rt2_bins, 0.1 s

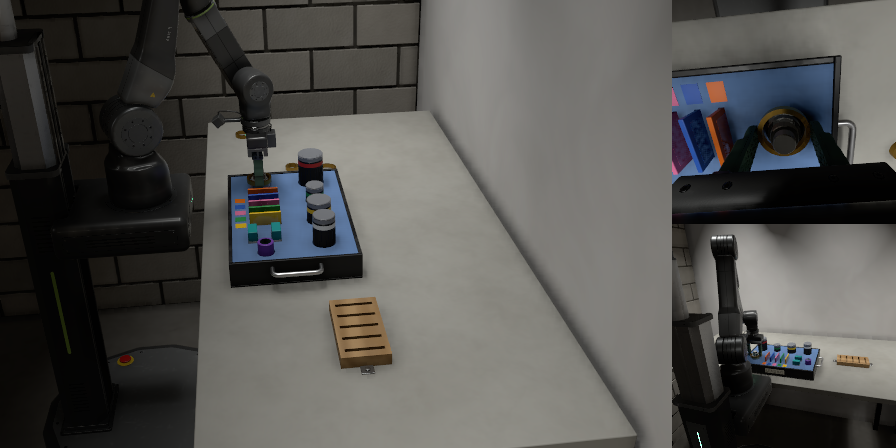R 339 36 83, 0 0 -100, 0 100 0, 59. Base. Camera 314 -1698 903, 11 87 -49, 99 -13 -1

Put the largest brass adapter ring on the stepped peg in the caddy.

0 128 128 127 128 128 128 141 128 128 128
